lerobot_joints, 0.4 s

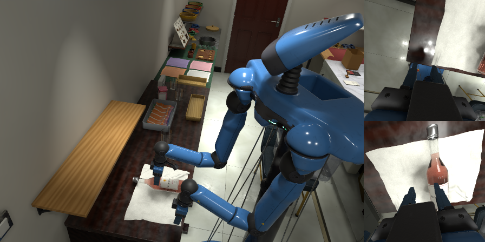R joints 10 1 113 -1 -110 15, 437 -281 123, 6 -3 -100, -42 -91 0, 50. L joints -38 3 109 -2 -103 12, 401 -22 119, 15 -7 -99, -41 -91 0, 36. Torso joints 839. Base. Camera 706 730 1247, -29 -77 -57, -95 30 7
{"right_j1.pos": 9.5, "right_j2.pos": 0.8, "right_j3.pos": 113.0, "right_j4.pos": -1.4, "right_j5.pos": -110.0, "right_j6.pos": 14.7, "right_grip.pos": 53, "left_j1.pos": -37.5, "left_j2.pos": 2.9, "left_j3.pos": 109.4, "left_j4.pos": -2.0, "left_j5.pos": -103.1, "left_j6.pos": 12.4, "left_grip.pos": 38, "t1.pos": 839.5, "forward.pos": 0.0, "left.pos": 0.0, "turn_left.pos": 0.0}

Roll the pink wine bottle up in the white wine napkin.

{"right_j1.pos": 2.9, "right_j2.pos": 11.0, "right_j3.pos": 100.0, "right_j4.pos": -1.1, "right_j5.pos": -107.3, "right_j6.pos": 20.4, "right_grip.pos": 38, "left_j1.pos": -41.8, "left_j2.pos": 5.7, "left_j3.pos": 101.8, "left_j4.pos": -1.7, "left_j5.pos": -102.1, "left_j6.pos": 16.6, "left_grip.pos": 38, "t1.pos": 839.5, "forward.pos": 0.0, "left.pos": 0.0, "turn_left.pos": 0.0}
